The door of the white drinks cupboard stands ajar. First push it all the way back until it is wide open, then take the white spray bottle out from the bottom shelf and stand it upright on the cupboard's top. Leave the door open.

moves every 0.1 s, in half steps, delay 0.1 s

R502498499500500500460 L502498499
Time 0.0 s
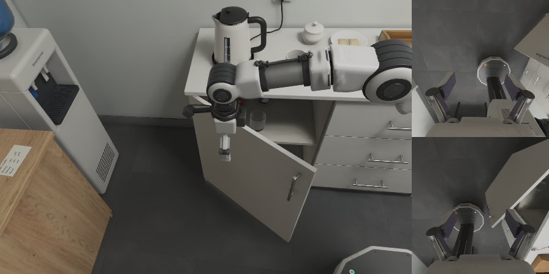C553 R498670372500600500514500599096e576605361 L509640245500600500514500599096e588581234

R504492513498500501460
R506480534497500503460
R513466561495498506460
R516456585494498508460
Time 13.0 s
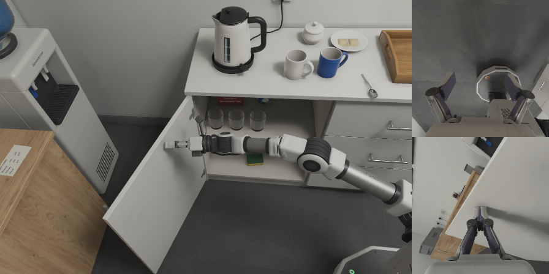C553 R442735421400504505506583555000e569718389 L510725245500600500514500599096e588666234

R525460486500500500540
R539440477500500500540
R547438475500500500540
R541448477500500500540
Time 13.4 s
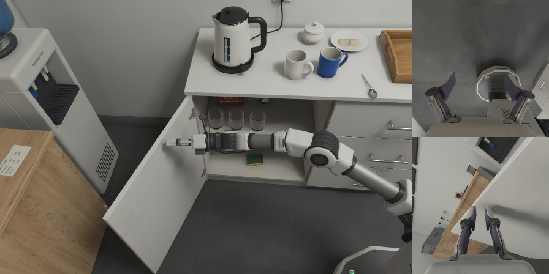C553 R446729418400504505506583555018e573709389 L510725245500600500514500599096e588666234

R532462482500500500540
R517480488499498498540
R509492495502498499520
R504498499
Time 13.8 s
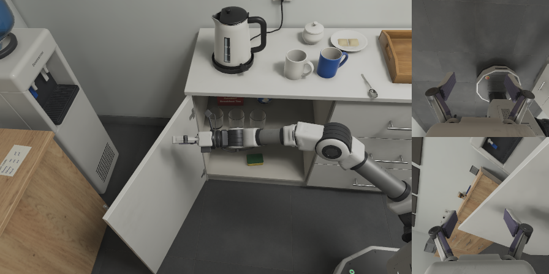C553 R452721415400504505506583555095e579698388 L510725245500600500514500599096e588666234

R502498499500500500500
hold
hold
hold
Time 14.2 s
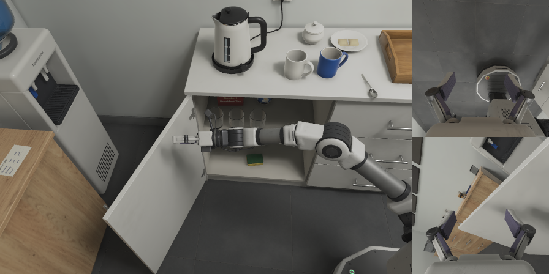C553 R452721415400504505506583556096e579698388 L510725245500600500514500599096e588666234

R504502499
R507518502498504492500
R512548511494508481500
R523586520492514467500
R539620530489522453500
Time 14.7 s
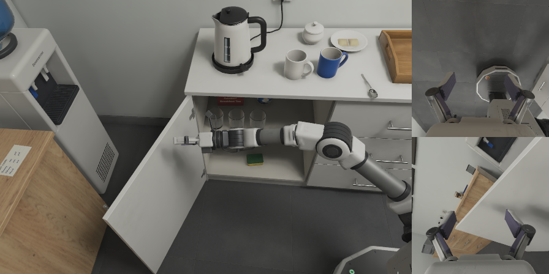C553 R453726416401510507512583554096e579698388 L510725245500600500514500599096e588666234

R562646537488530443500
R590662545490536434500
R621670550492544427500
R648658552498552427500
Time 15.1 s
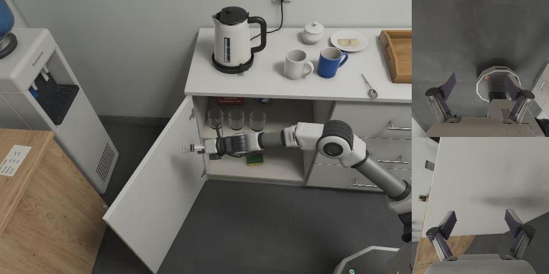C553 R464753424414546522551576542096e580698390 L510725245500600500514500599096e588666234

R672636553507556429500
R686608552514558431500
R688578550521556435500
R678546545528552443500
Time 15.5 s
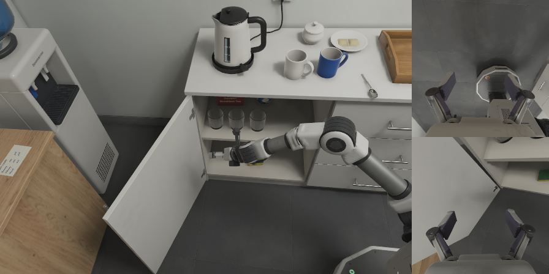C553 R490779433450574544586546520096e583696393 L510725245500600500514500599096e588666234

R657518539531544452500
R633498529532538461500
R606488523530530470500
R576484516524522478500
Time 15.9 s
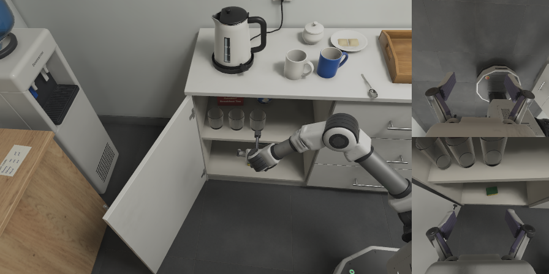C553 R527787442498573569599509493096e585695394 L510725245500600500514500599096e588666234

R547486508517514486500
R521492502
hold
hold
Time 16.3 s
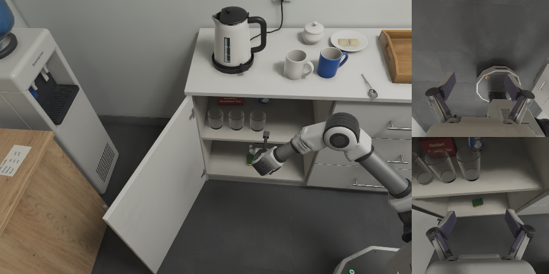C553 R537785445513563576599501483096e585695395 L510725245500600500514500599096e588666234

hold
R502496499
hold
R502502499 L502504499
R500512500e495520497 L502514499e494518502
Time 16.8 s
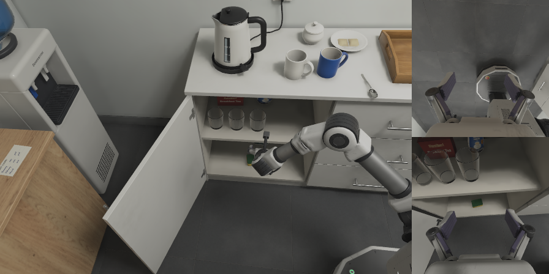C553 R537785445513563576598500483096e585695394 L510725245500600500514500599096e588666234

R500526500e495534497 L501528497e494534500
R501538497e495546497 L501540497e494546500
R501548497e493552498 L501550497e494548500
R502552499e491556499 L502554499e494548502
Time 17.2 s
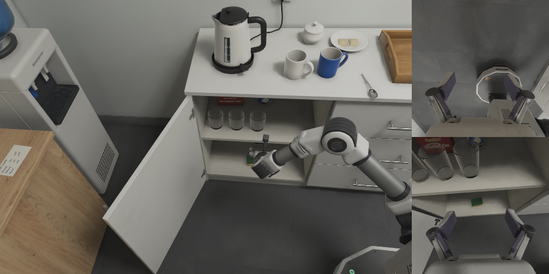C553 R537792445514563576598500482096e585700394 L510732245500600500514500599096e588671234

R500548500e494552500 L502550499e494548502
R502546499e494552500 L502546499e494548502
R502540499e496548499 L501542497e496548501
R502542499e496548499 L501542497e496548499
